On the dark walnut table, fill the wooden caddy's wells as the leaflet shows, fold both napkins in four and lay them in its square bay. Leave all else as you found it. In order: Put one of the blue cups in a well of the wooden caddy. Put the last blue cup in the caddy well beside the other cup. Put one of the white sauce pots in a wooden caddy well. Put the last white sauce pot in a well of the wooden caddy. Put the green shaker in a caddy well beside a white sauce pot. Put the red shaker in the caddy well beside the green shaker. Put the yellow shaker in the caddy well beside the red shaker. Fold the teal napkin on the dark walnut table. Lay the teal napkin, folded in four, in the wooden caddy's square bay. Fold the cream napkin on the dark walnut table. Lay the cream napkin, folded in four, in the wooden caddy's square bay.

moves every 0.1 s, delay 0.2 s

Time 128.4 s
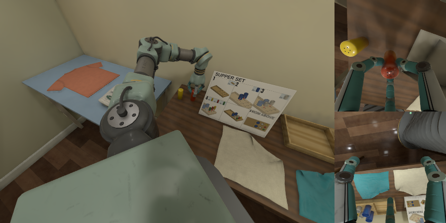C550 R608583219500600500457500590142t500418647i571541647m429541647e614545152 L543627397500600500594500534032t500523646i521488646m479488646e479552372 E565550

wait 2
L500490498
L499480498
L499463499500501500500
L499448499e500480499
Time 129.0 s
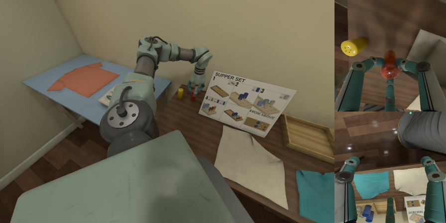C550 R608583219500600500457500590142t500418647i571541647m429541647e613545152 L543626397500600500594500534032t500523646i521488646m479488646e479551371 E565550

L500436499500502500500e501473498
L499430498500502500500
L499433494500504500500
L498439489500506501500
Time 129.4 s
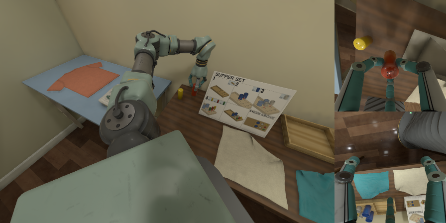C550 R608583219500600500457500590142t500418647i571541647m429541647e614545152 L543607397500600500595500533032t500523646i521488646m479488646e477544371 E565550

L496453481500511501500
L494468472500515500500
L492487463500519500500
L490504458500522500500
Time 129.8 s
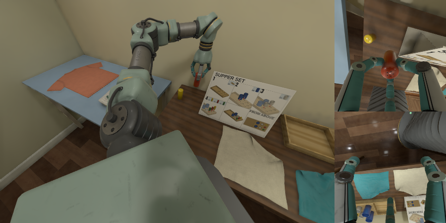C550 R608583219500600500457500590142t500418647i571541647m429541647e614545152 L543591393500600500597500525032t500523646i521488646m479488646e476537370 E565550

L490520456500523500500
L491531458500522500500
L493531465500517500500
L495525474500512500500
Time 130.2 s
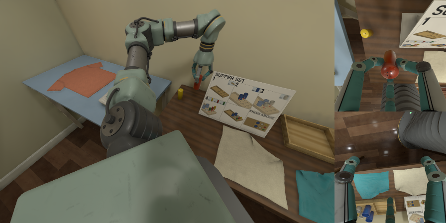C550 R608583219500600500457500590142t500418647i571541647m429541647e614545152 L540593380500600500600500501032t500523646i521488646m479488646e470540370 E565550

L497514485500507500500
hold
hold
hold
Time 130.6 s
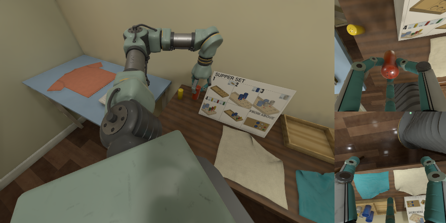C550 R608583219500600500457500590142t500418647i571541647m429541647e614545152 L539602372500600501599500487032t500523646i521488646m479488646e469543370 E565550

hold
B502498499
L499498498 B506494498
L500498498 B513487495
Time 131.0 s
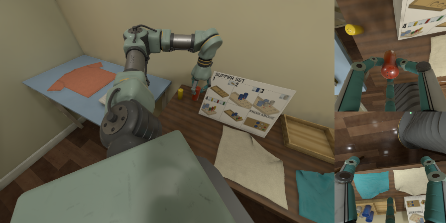C550 R608583219500600500457500590142t500418647i571541647m429541647e614545152 L539602372500600500599500486032t500523646i521488646m479488646e469543370 E565550

B521479492
B528472490
B533466488
B538461486
